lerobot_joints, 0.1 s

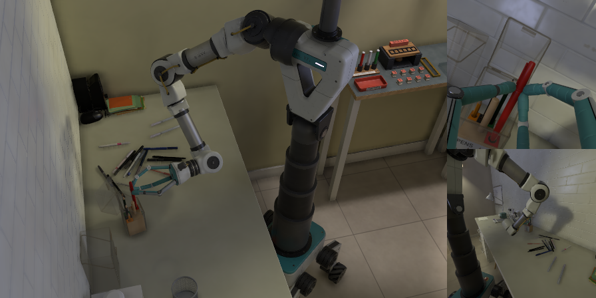R joints 39 52 -114 96 -48 -100 -126, 506 -360 177, 91 -41 -1, -41 -91 -6, 7, tips 0 -15 199, 7 5 198, -3 5 199. Torso joints 498. Base. Camera 1171 600 1554, -53 -44 -72, -64 76 0
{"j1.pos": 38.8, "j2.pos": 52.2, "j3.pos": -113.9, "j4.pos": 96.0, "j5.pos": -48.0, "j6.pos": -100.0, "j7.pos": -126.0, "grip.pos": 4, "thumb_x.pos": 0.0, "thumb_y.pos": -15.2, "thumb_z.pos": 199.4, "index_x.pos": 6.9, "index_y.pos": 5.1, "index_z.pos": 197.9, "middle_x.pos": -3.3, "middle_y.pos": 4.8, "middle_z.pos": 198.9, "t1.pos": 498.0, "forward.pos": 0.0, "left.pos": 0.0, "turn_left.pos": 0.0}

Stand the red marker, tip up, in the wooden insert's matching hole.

{"j1.pos": 38.7, "j2.pos": 51.9, "j3.pos": -113.8, "j4.pos": 95.2, "j5.pos": -47.8, "j6.pos": -99.6, "j7.pos": -125.6, "grip.pos": 0, "thumb_x.pos": 0.0, "thumb_y.pos": -8.1, "thumb_z.pos": 197.2, "index_x.pos": 2.3, "index_y.pos": 1.8, "index_z.pos": 196.0, "middle_x.pos": 2.6, "middle_y.pos": -1.5, "middle_z.pos": 195.9, "t1.pos": 498.0, "forward.pos": 0.0, "left.pos": 0.1, "turn_left.pos": 0.0}
